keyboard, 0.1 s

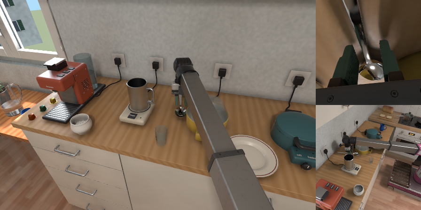R 99 551 764, -2 98 -22, 100 0 -9, 34. Camera 1479, -2 60 80, 100 3 0

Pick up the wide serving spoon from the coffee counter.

> f1
